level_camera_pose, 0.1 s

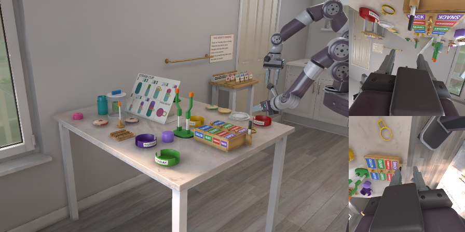R 518 336 1591, -1 100 0, 87 1 -50, 34. L 435 446 1467, -33 44 84, -93 0 -36, 60. Base. Camera 1555, 0 32 95, 100 0 0
R630584648499600500587501450034 L609612617467544584407500464060 B500500500

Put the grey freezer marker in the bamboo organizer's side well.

L609611616468544584407501464060
